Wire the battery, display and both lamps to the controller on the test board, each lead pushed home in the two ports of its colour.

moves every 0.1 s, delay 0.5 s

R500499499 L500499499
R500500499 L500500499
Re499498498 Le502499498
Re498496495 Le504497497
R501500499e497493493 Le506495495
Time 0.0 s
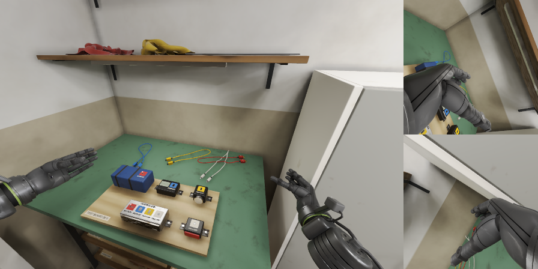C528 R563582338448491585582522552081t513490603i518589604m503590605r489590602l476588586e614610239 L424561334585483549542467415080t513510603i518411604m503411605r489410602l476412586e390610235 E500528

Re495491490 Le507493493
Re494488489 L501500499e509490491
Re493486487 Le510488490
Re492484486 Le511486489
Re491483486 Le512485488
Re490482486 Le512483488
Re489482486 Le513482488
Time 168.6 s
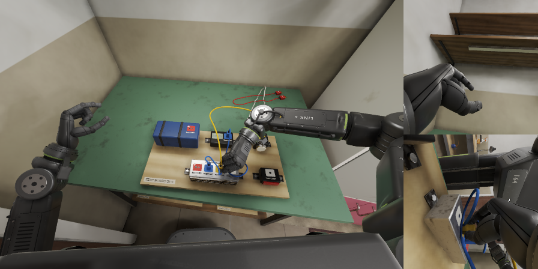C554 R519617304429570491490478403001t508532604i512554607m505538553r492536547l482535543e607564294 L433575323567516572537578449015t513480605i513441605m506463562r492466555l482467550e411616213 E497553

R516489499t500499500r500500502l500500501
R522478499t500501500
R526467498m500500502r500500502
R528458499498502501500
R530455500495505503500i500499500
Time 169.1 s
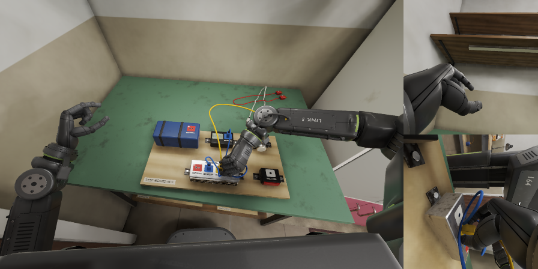C554 R519617303431572504490495401016t513520605i513559605m506537559r492534552l482533549e610561291 L433575323567516572537578448015t513480605i513441605m506463562r492466555l482467550e411615212 E497553

R529459502490510505500
R526466504487514507500
R524471506484516509500m500499501
R522474508483518510500
R522476509483519510500
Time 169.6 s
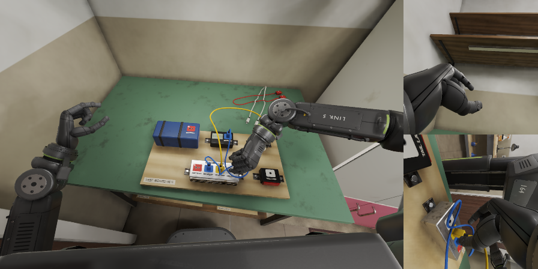C554 R527608303431572508489500401017t513519605i513560605m506537561r492534555l482533550e617557284 L433575323567516572537578449015t513480605i513441605m506463562r492466555l482467550e411616212 E497553

R522476510483519510500
R523477510482519510500
R522477510482519510500
R522477510482519510500
R521478510484518509500
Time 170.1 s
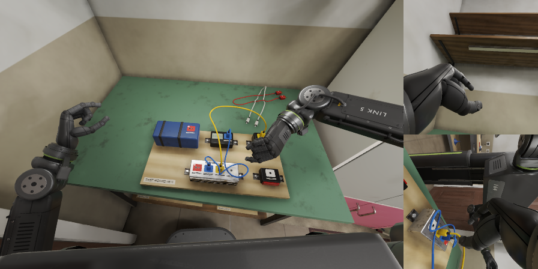C554 R537594305426567509473483405016t513519605i513560605m506536563r492534556l482533550e624554272 L433575323567516572537578449015t513480605i513441605m506463562r492466555l482467550e411616212 E497553

R516484507488513507500
hold
R503496501
hold
hold
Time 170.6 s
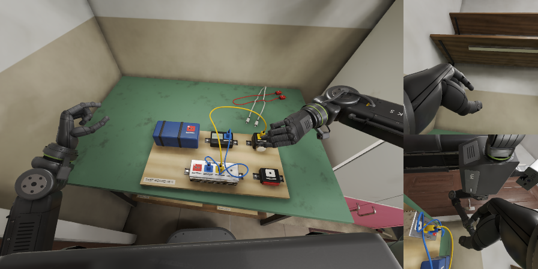C554 R544586309421560513456460420016t513519605i513559605m506536563r492534556l482533550e627554262 L433575323567516572537578448015t513480605i513441605m506463562r492466555l482467550e411616212 E497553

hold
R504499507495506502500t500503500i500497500
R508498515489511504500t500505499i501495499m500500499
R512498522484515506500t500513497i501487497m500500498r500500498l500500499
R514498525482517508500t500503499i500497499m499500500r500499500l501500500
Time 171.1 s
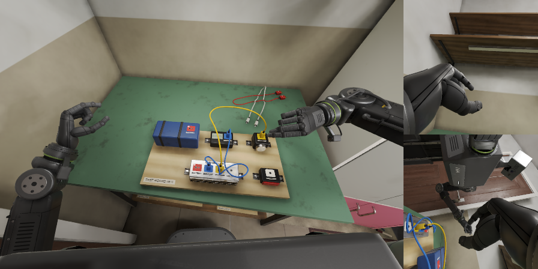C554 R549581311419557516449447432016t513519605i513559605m506536563r492534556l482533550e629554258 L433575323567516572537578448015t513480605i513441605m506463562r492466555l482467550e411616212 E497553

R515497526482518508500t501509498i501492498m500500499r500500499l500500499
R515497526482518508500t499495502i499505502m500500501r500500501l500500501
R515497526482518508500
R514497526482518508500
R514497527482519508500
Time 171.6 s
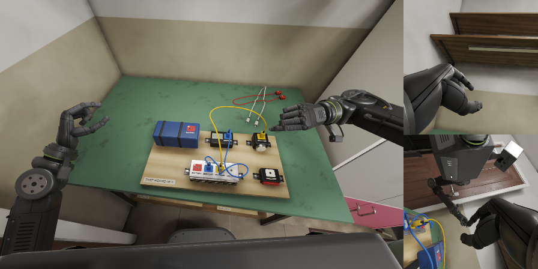C554 R551581316419555519445438445004t513527603i513551604m506536561r492534555l482533549e629554258 L433575323567516572537578448015t513480605i513441605m506463562r492466555l482467550e411616212 E497553

R514497526481519508500t500499500i500501500
R514497526481519508500
R514497526481518508500
R514497526482518508500
R514496526482518508500
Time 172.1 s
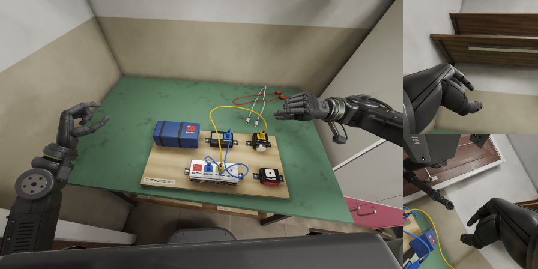C554 R557580327418552525443422476009t512523605i513555606m506536562r492534555l482533550e629555257 L433575323567516572537578448015t513480605i513441605m506463562r492466555l482467550e411616212 E497553

R514496526482519508500
R514496526482519508500
R514496526482519508500
R514496526481518508500
R514496526481518508500
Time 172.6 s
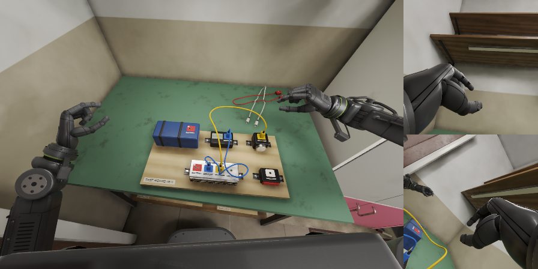C554 R563579337420550531450414510010t512523605i513555605m506536562r492534555l482533550e629555256 L433575323567516572537578448015t513480605i513441605m506463562r492466555l482467550e411616212 E497553

R514496526481519507500
R514496526482519507500
R514496527482519507500
R513497527482519508500
R512499527482519508500
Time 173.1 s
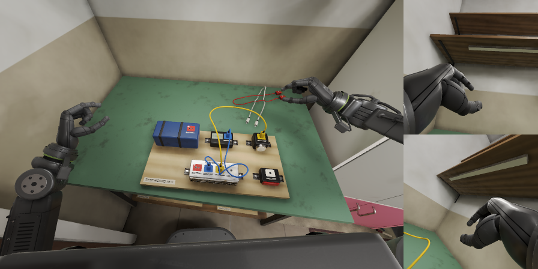C554 R568578348422551538466416542010t512523605i513555605m506536562r492534555l482533550e629555256 L433575323567516572537578448015t513480605i513441605m506463562r492466555l482467550e411616212 E497553

R512501527482519508500
R511502528482519508500
R511505530484520509500
R510508531486520509500
R507510528489518508500
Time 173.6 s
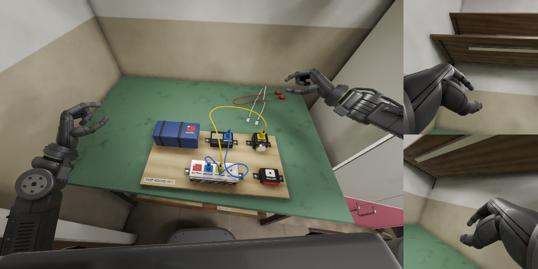C554 R574577359427553543487428568010t512523605i513555605m506536562r492534555l482533550e629555256 L433575323567516572537578449015t513480605i513441605m506463562r492466555l482467550e411616212 E497553

R504510523491515506500
R503510518493512505500e492538508
R504510516495512505500e490542508
R506514519494514507500e485551509
R507519524493518509500e479556513
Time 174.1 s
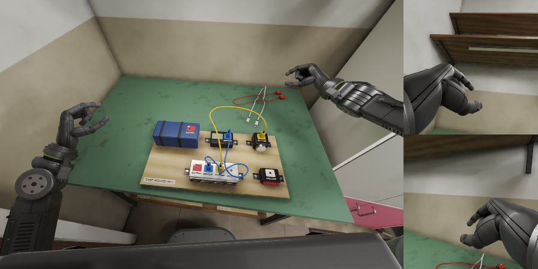C554 R579579371432555549514445582010t512523605i513555605m506536562r492534555l482533550e628556261 L433575323567516572537578448015t513480605i513441605m506463562r492466555l482467550e411616212 E497553

R507523528492522510500e472559518
R506525530492524511500
R505526530492525511500
R504526531492525511500
R503526531491524511500
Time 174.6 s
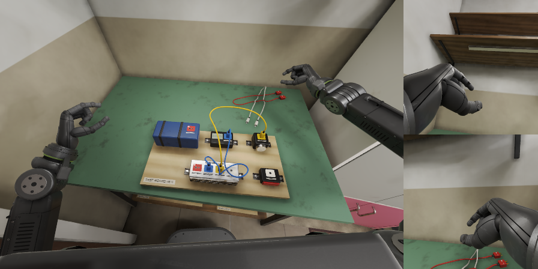C554 R580584379437555555532455583010t512523605i513555605m506536562r492534555l482533550e625568265 L433575323567516572536578448015t513480605i513441605m506463562r492466555l482467550e411616212 E497553

R502525532491524510500
R501525532491524510500
R501525532491524510500
R501525532491524511500
R500526532491524511500
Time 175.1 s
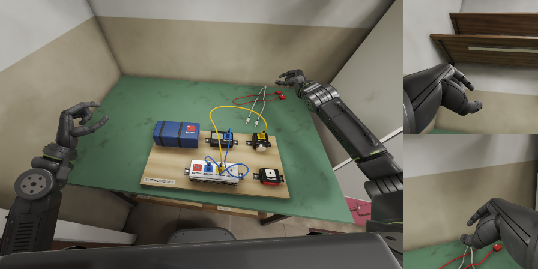C554 R583594391447553566562471573010t512523605i513555605m506536562r492534556l482533550e613589273 L433574323567516572536578448015t513480605i513441605m506463562r492466555l482467550e411615212 E497553

R500529533493521509500
R500532533494517506500
R500532529
R500528523498506501500
R499519515
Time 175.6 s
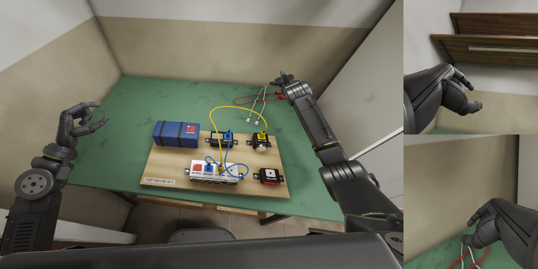C554 R585605404461556573584490553010t512523605i513555605m506536562r492534556l482533550e595598285 L433574323567516572537578448015t513480605i513441605m506463562r492466555l482467550e411615212 E497553

hold
hold
R499498501501500500500
hold
hold
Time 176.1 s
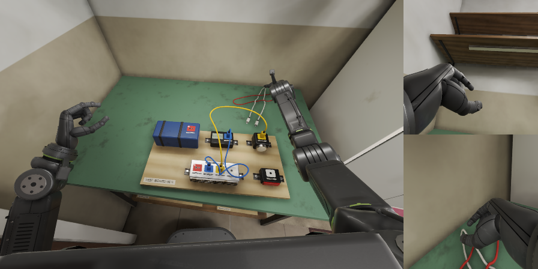C554 R586618415470559575593501537010t512523605i513555605m506536562r492534556l482533550e580596297 L433574323567516572537577448015t513480605i513441605m506463562r492466555l482467550e411615212 E497553

R501504502t500503500i500498500
R502510505t500506500i500495500
R502514506t500506500i500495500
R502514505t500506500i500494500
R501511503t500506500i501494500
Rt500505500i501494500
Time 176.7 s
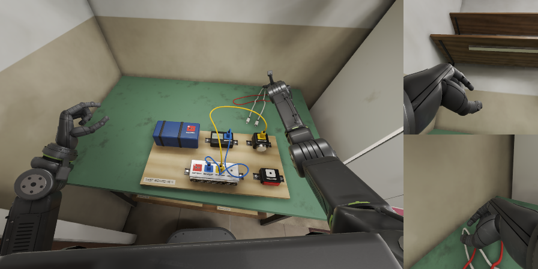C554 R585619416470558576593500537010t512523605i513555605m506536562r492534556l482533550e577594299 L433574323567516572537578449015t513480605i513441605m506463562r492466555l482467550e411615212 E497553

Rt500506500i501494500
Rt500506500i501494499
Rt500506499i501494498
Rt500506499i500496499
Rt501509497i501493498m500500499r500500499l500500499
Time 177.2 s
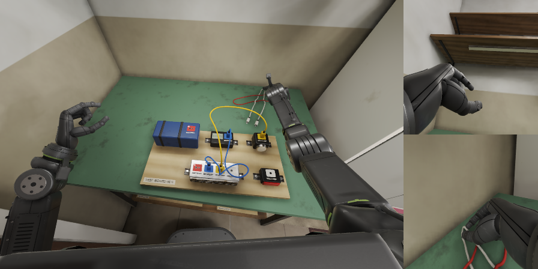C554 R586624419470558576593500537000t512531605i513548606m506536562r492534556l482533550e574591302 L433574323567516572537578448015t513480605i513441605m506463562r492466555l482467550e411615212 E497553

Rt501513495i502488495m500500497r500500497l500500498
Rt502514494i503486494l501500498
Rm500500497l501500498
Rm500500497r500500498l501500498
Rr500500498
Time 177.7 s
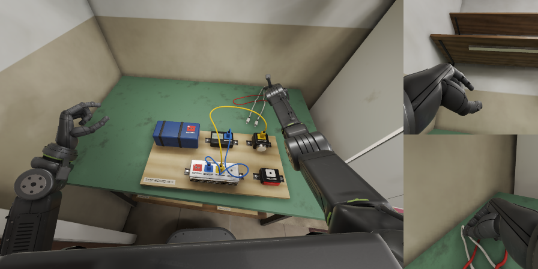C554 R586625419470558576593500537000t512535605i514543605m506536562r492534556l482533550e573591302 L433574323567516572537578449015t513480605i513441605m506463562r492466555l482467550e411615212 E497553

Rm500500498
Rt502508496i502493497m500500501
Rt501497499i499504500m500500503r500500502l500500501
Rt501490499i499512500m500500505r500500504l500500503
Rt500488500i498513500
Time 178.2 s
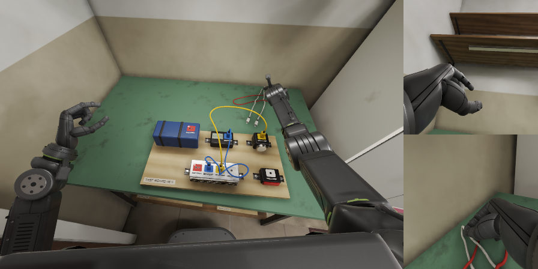C554 R586625419470558576593500537000t512535605i514542605m506536558r492534552l483533547e573591302 L433574323567516572537578449015t513480605i513441605m506463562r492466555l482467550e411615212 E497553

Ri498513500
Rt500496500i499509500l500500501
Rt500499500i499506500
hold
Ri499501500
Ri500498500
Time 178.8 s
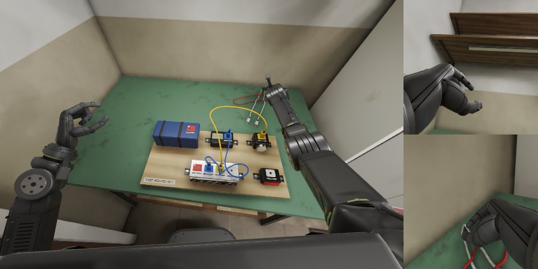C554 R586625419470558576593500537006t513526604i513552605m506536562r492534555l482533549e573591302 L433574323567516572537578449015t513480605i513441605m506463562r492466555l482467550e411615212 E497553

R499500499i500496500
R498500499
R498501499i500497500
Ri500497500
hold
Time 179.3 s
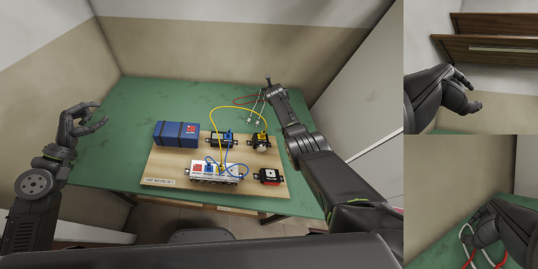C554 R586625419470558576593500537012t513524604i512559605m506536562r492534555l482533550e573591302 L433574323567516572537578448015t513480605i513441605m506463562r492466555l482467550e411615212 E497553

hold
Ri500498500
Ri500499501
R500499499500499499500
R503499500499497496500
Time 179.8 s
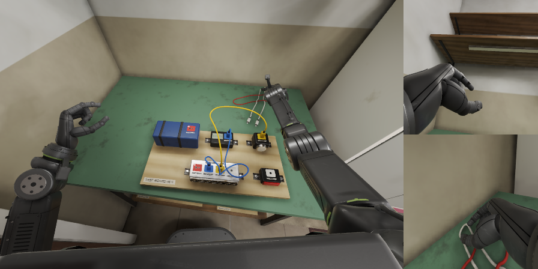C554 R586625419470558576593500537010t512524604i513555605m506536562r492534555l482533550e573591302 L433574323567516572537578449015t513480605i513441605m506463562r492466555l482467550e411615212 E497553

R506500502499494491500
R507504502499492488500
R506507502499492487500
R503509501499494490500i500500499
R501508500i500501499
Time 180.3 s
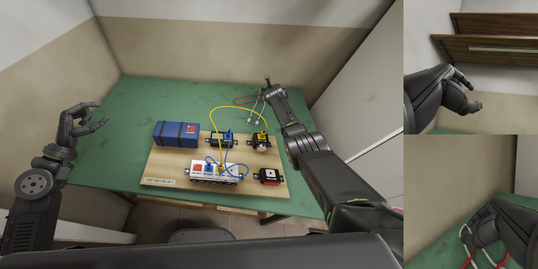C554 R586625419470558576593500537009t513524604i513554606m506536562r492534555l482533550e573591303 L433574323567516572537578449015t513480605i513441605m506463562r492466555l482467550e411615212 E497553

R500506499
hold
R500501498
hold
hold
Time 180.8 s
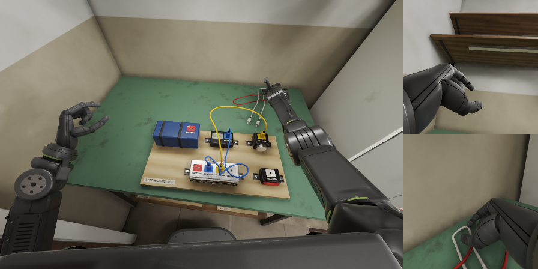C554 R588628420472563572588488545008t513524604i513553605m506536562r492534555l482533550e572587305 L433574323567516572537578449015t513480605i513441605m506463562r492466555l482467550e411615212 E497553

hold
hold
hold
R500498498
hold
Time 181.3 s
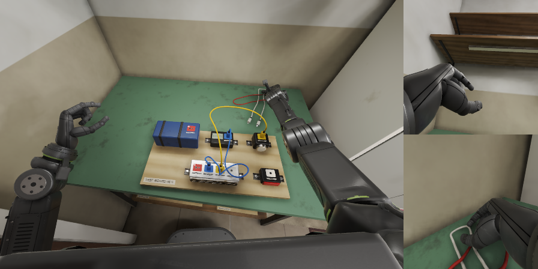C554 R588629420472564572588487546009t513524604i513554605m506536562r492534555l482533550e571585306 L433574323567516572537578449015t513480605i513441605m506463562r492466555l482467550e411615212 E497553

R500498497
hold
hold
hold
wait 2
Rt500496500i500504500
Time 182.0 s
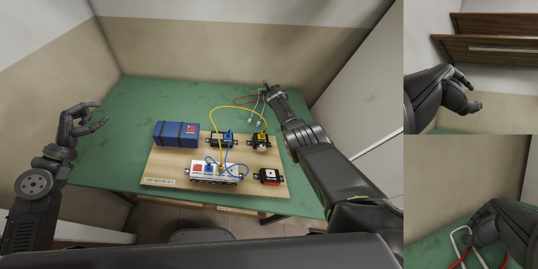C554 R588629420472564572588487546009t513524604i513555605m506536562r492534555l482533550e571586306 L433574323567516572537578448015t513480605i513441605m506463562r492466555l482467550e411615212 E497553

R501499498t500491500i500510500
R501500497i500509500
hold
R501500496
hold
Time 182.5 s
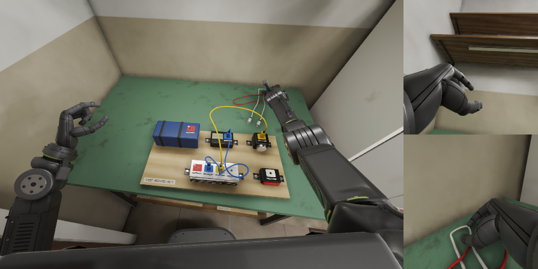C554 R588629420472564572588487546009t513524604i513555605m506536562r492534555l482533550e572587305 L433574323567516572537578448015t513480605i513441605m506463562r492466555l482467550e411615212 E497553

R501499497
hold
hold
hold
R495493499t500505500i500496500
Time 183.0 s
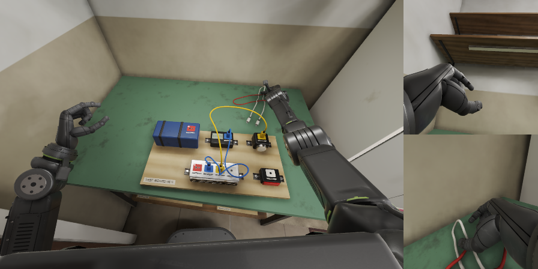C554 R588629419472564572588487546022t512515604i513564605m506536562r492534555l482533550e572587305 L433574323567516572537578448015t513480605i513441605m506463562r492466555l482467550e411615212 E497553

R491487499
R491487499t500505500i500496500
R494491498t500504500i500496500
Rt500503500i500496500
Rt500503500i500496500
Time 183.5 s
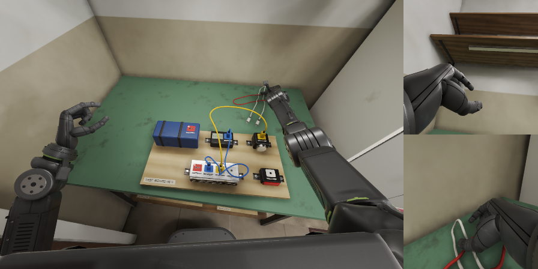C554 R588630419472564572588487546023t512515604i513564605m506536562r492534555l482533550e573588304 L433574323567516572537578448015t513480605i513441605m506463562r492466555l482467550e411615212 E497553

Rt500503500i500496500
Rt500504500i500496500
Ri500496500
Rt500504500i500496500
Rt500504500i500496500
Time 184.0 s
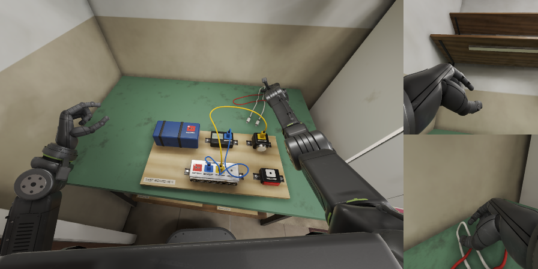C554 R586626419472564572588487546013t513521604i513558605m506536562r492534555l482533550e574590303 L433574323567516572537578449015t513480605i513441605m506463562r492466555l482467550e411615212 E497553

Rt500504500i500496500
Rt500504500i501496500
Rt500504500i501495500
Rt500504500i501495500
Rt500505500i500495500
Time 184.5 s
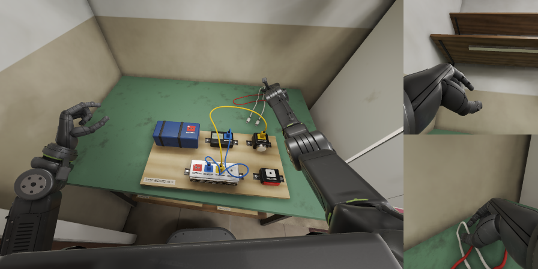C554 R586626419472564572588487546006t513526604i513552605m506536562r492534555l482533550e574590302 L433574323567516572537578449015t513480605i513441605m506463562r492466555l482467550e411615212 E497553

Rt500505500i500494499
Rt500506500i501494499
Rt500508499i501493498
Rt500509499i501493498
R500499499t501508498i501493498
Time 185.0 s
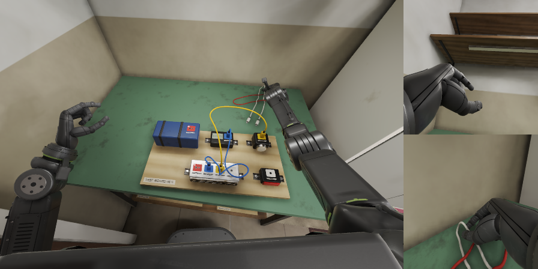C554 R586626419472564572588487546000t513531605i514547606m506536562r492534555l482533550e574590302 L433574323567516572537578448015t513480605i513441605m506463562r492466555l482467550e411615212 E497553

R501499500t501512496i502489496m500500498r500500499l500500499
Rt502518494i503483493m500500497r500500497l500500498
hold
Rm500500497l501500498
Rm500500497r500500498l501500498
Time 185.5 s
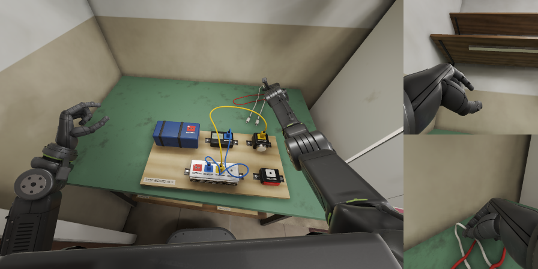C554 R586626419472564572588487546000t512533606i514545606m506536562r492534555l482533550e574590302 L433574323567516572537578448015t513480605i513441605m506463562r492466555l482467550e411615212 E497553

Rr500500498
Rm500500497r500500498l500500498
R500494498501500500500r500500498l500500498
R500485498502499500500m500500498r500500498e509501496
R500472498504498499500m500501498r500501498l500500498e515503492
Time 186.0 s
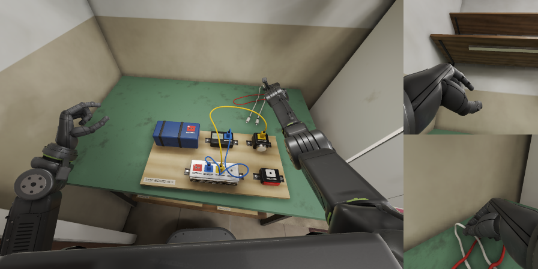C554 R586626419472564572588487546000t513536606i515543606m506536559r492534552l482533548e573590303 L433574323567516572537578448015t513480605i513441605m506463562r492466555l482467550e411615212 E497553

R500459498507498499500l500501498e519503491
R500451497508498499500r499501499
R500446497509497499500m500501499r499501499
R500444498509497498500l500501499
R500445498509497498500r500501499
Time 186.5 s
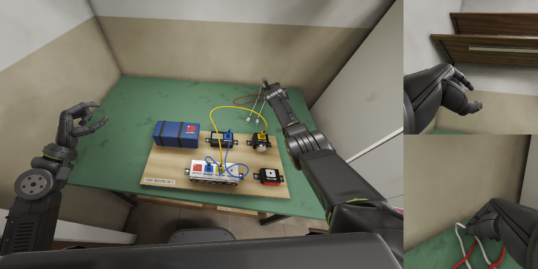C554 R586625419472563572588486546000t513536606i515543606m506536555r492534549l482533545e574590302 L433574323567516572537578448015t513480605i513441605m506463562r492466555l482467550e411615212 E497553

R500447498509497498500r500501499
R500449498509497499500
R500450498509498499500
R500452498508498499500e510490501
R500453498508498499500e510488502
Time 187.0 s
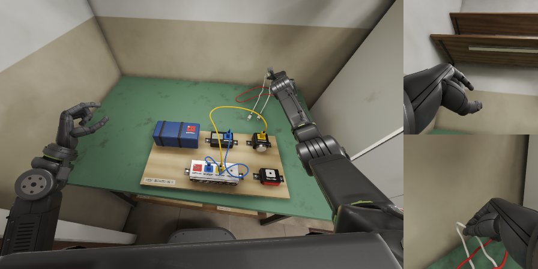C554 R586610419471558576586481547000t513536606i515544606m506538553r491535548l482534543e582591299 L433575323567516572537578449015t513480605i513441605m506463562r492466555l482467550e412616212 E497553

R500455498507498499500
R501457498507498499500
R500458498507498499500
R500459498507498498500
R500460498507498499500
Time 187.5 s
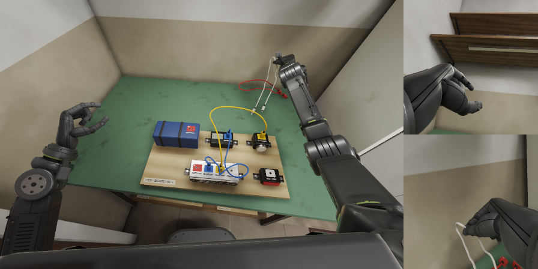C554 R586588419470548582584474547000t513536606i515544606m506538553r492536547l482535542e586589298 L433575323567516572537578449015t513480605i513441605m506463562r492466555l482467550e412616212 E497553

R501461498507498499500
R501462498506498499500
R500464498506498499500
R500465498506498499500
R500468498506498499500
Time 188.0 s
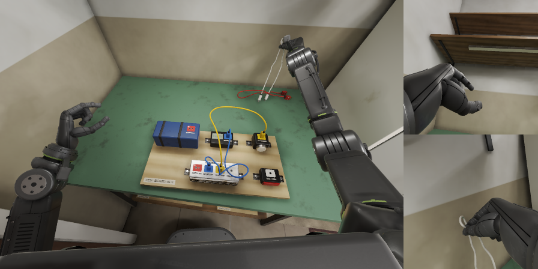C554 R586571419468541585583468546000t513536606i515544606m506538553r492536547l482535542e588585299 L433575323567516572537578449015t513480605i513441605m506463562r492466555l482467550e412616212 E497553

R500469498505499499500e503487504
R500473499504499499500
R500476499504499499500
R500482499
R500489498
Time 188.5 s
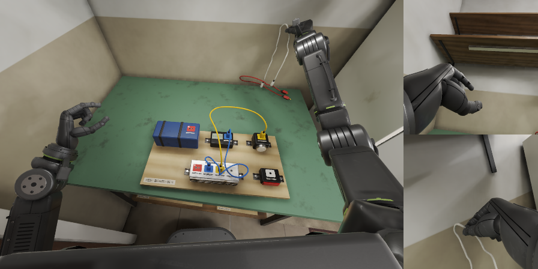C554 R586557419466535588581463546000t513536606i515543606m506538553r492536547l482535542e590581301 L433575323567516572537578449015t513480605i513441605m506463562r492466555l482467550e412616212 E497553

hold
hold
hold
hold
hold
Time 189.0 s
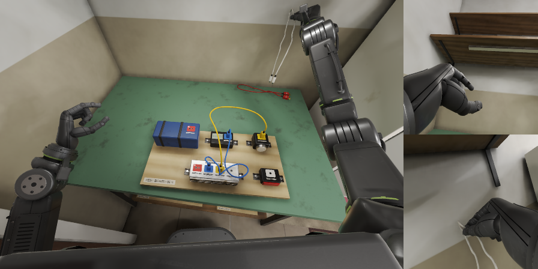C554 R586547419465530589580459545000t513536606i515543606m506538553r492536547l482535542e590577302 L433575323567516572537578449015t513480605i513441605m506463562r492466555l482467550e412616212 E497553

hold
hold
hold
hold
hold
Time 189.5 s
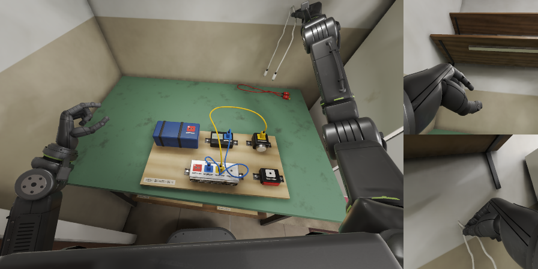C554 R586546419465530589580459545000t513536606i515543606m506538553r492536547l482535542e591576302 L433575323567516572537578449015t513480605i513441605m506463562r492466555l482467550e412616212 E497553

hold
hold
hold
hold
hold
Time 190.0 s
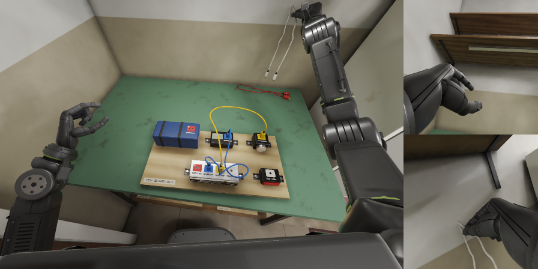C554 R586546419465530589580459545000t513536606i515543606m506538553r492536547l482535542e591576302 L433575323567516572537578448015t513480605i513441605m506463562r492466555l482467550e412616212 E497553

hold
hold
hold
hold
hold
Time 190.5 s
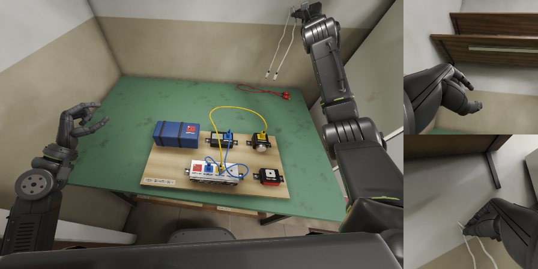C554 R586546419465530589580459545000t513536606i515543606m506538553r492536547l482535542e591576302 L433575323567516572537578448015t513480605i513441605m506463562r492466555l482467550e412616212 E497553

hold
hold
hold
hold
hold
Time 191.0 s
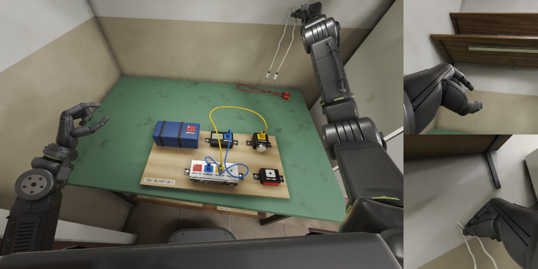C554 R586546419465530589580459545000t513536606i515543606m506538553r492536547l482535542e591576302 L433575323567516572537578448015t513480605i513441605m506463562r492466555l482467550e412616212 E497553

B497498501
B488492503
B475485505
B463478508
B455472510
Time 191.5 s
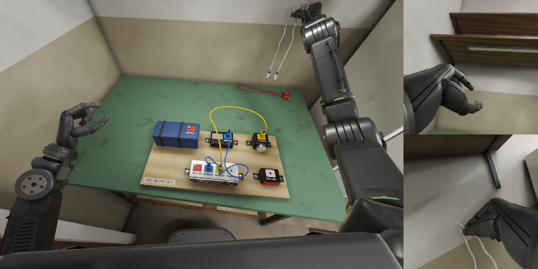C554 R586546419465530589580459545000t513536606i515543606m506538553r492536547l482535542e591576302 L433575323567516572537578448015t513480605i513441605m506463562r492466555l482467550e412616212 E497553

B449468511
B446467512
B447467512
B451470511
B458474509
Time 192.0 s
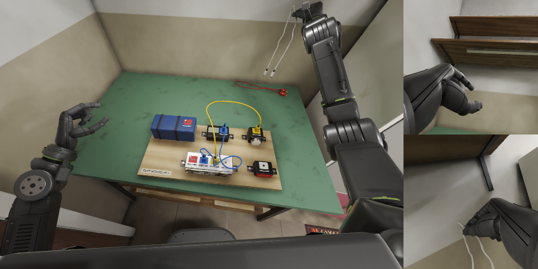C554 R586545418465530589580459545000t513536606i515543606m506538553r492536547l482535542e590576303 L434575322567516572537578448015t513480605i513441605m506463562r492466555l482467550e411616213 E497553

R499500501 B468481507
B481488504
hold
hold
hold
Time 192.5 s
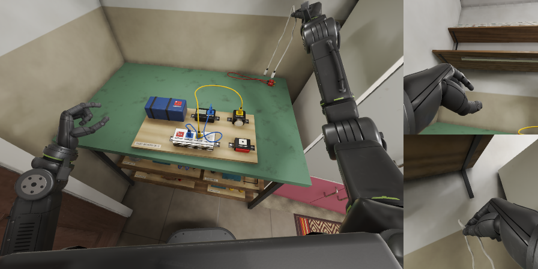C554 R586545419465529589580459545000t513536606i515543606m506538553r492536547l482535542e589576305 L433574323567516572536578449015t513480605i513441605m506463562r492466555l482467550e410616215 E497553

hold
hold
hold
hold
hold
